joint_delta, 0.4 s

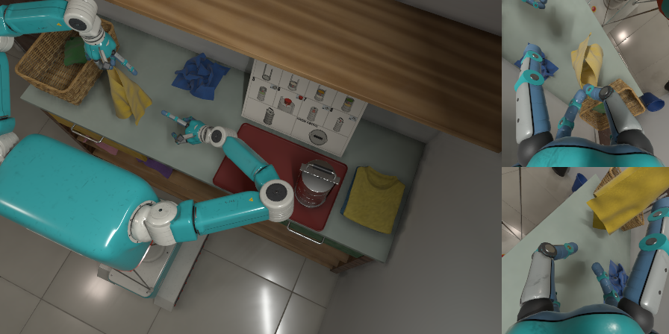R joints 70 75 -78 124 138 -25 26, 381 -109 139, 3 88 -47, 100 -3 0, 34, tips 0 -24 123, 96 0 108, 0 24 123, -90 0 114. L joints 126 45 -79 85 -54 101 -106, 405 82 375, 0 1 -100, -100 -6 0, 0, tips 0 4 123, 79 0 121, 0 -7 123, -75 0 122. Torso joints 380. Base. Camera -44 -583 1330, 31 14 -94, 40 -92 0

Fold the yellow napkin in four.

R513508483517485528526501t500500500i500500500m500500500r496500497 L507501489499507494566501t500473478i501500500m500537466r499500500
